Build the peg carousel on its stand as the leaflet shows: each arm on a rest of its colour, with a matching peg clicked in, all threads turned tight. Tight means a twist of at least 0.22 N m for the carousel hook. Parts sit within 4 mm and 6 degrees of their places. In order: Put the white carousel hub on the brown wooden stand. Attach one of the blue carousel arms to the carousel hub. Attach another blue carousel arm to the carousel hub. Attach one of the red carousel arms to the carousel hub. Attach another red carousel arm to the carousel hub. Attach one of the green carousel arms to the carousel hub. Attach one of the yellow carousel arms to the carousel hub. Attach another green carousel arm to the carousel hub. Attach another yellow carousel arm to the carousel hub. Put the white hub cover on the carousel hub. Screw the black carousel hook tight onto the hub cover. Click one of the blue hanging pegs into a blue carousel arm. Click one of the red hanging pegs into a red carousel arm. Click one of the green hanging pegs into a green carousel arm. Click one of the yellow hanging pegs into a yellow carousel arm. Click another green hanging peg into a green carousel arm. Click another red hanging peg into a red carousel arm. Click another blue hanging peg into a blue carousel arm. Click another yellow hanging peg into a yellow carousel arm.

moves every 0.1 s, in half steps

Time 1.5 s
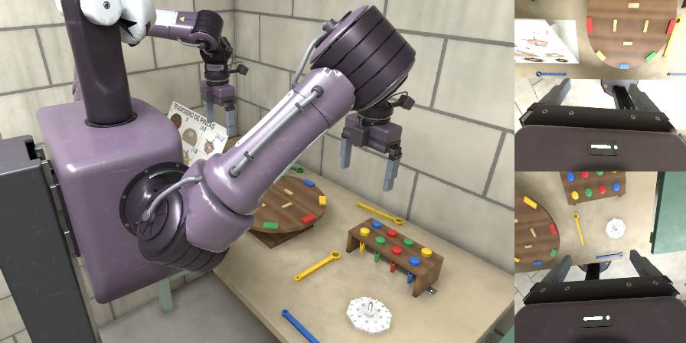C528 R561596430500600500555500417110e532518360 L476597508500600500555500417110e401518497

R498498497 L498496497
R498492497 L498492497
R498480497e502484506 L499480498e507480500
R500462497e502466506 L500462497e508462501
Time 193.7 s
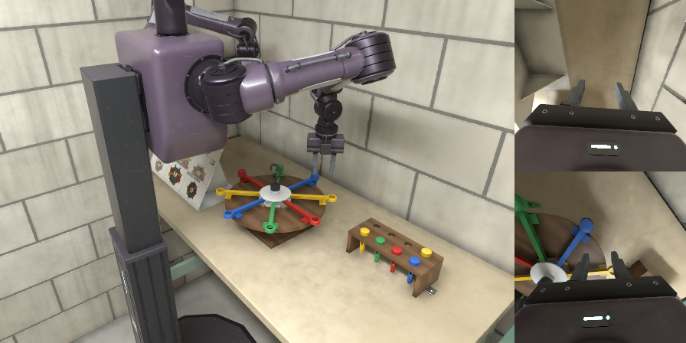C528 R555641518500600500599500487040e561537452 L494617610500600500583500555057e423524601

hold
B496498500
B486493501
B472486501
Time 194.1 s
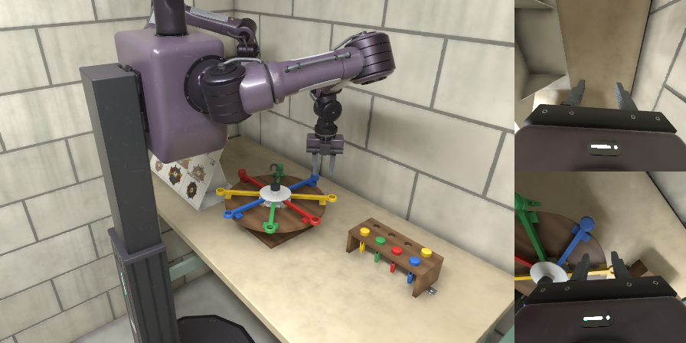C528 R554642517500600500599500487040e559537450 L493617609500600500583500555057e422524598

B461480502
R492492486 B454476502
B454476502
B461480501
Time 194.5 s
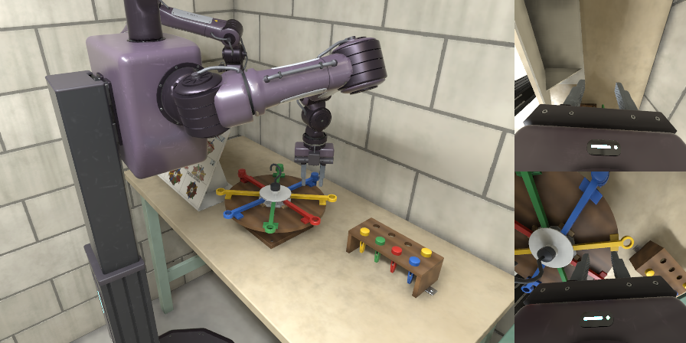C528 R542640497501600501599499488040e549537431 L481616588501600501583499556057e410524580

B473486501
B488494501
hold
hold
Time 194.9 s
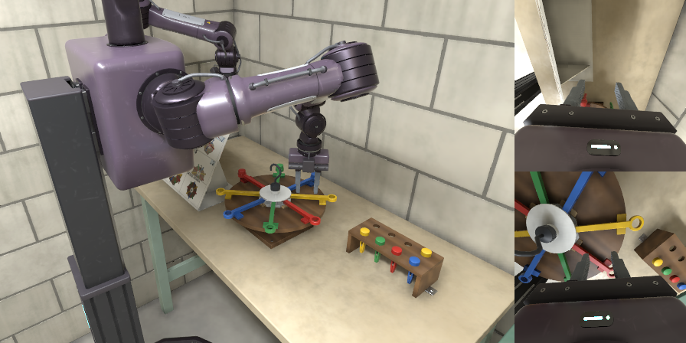C528 R539641491501600501599500488040e545537426 L478616582500600500583500556057e408524573

hold
hold
hold
L496492491
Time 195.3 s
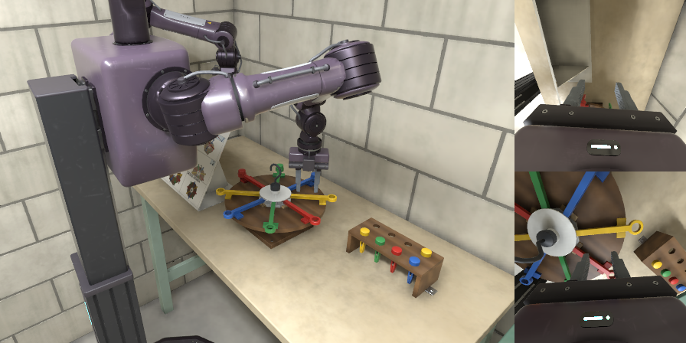C528 R539641492501600500599499488040e546537425 L477616583500600500583500556057e407524573

hold
hold
hold
R517492486
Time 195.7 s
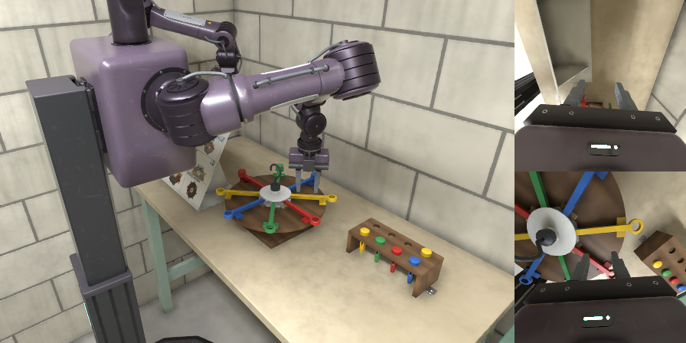C528 R539641492500600500599500488040e545537426 L478617583500600500583500556057e407524573

R539490468
R566500452
R588516442
R599526436e505508465
